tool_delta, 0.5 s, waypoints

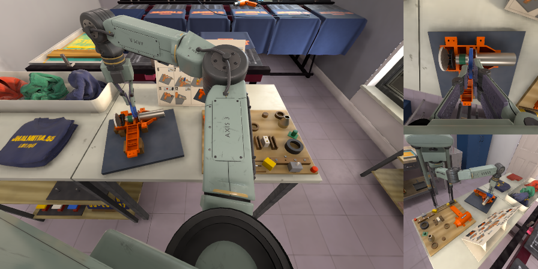R -277 382 492, -3 100 -1, 97 4 25, 7. Base. Head 20 50. Camera 536, 0 77 64, 100 0 0

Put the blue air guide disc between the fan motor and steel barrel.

R496500516501500500498 B500500500
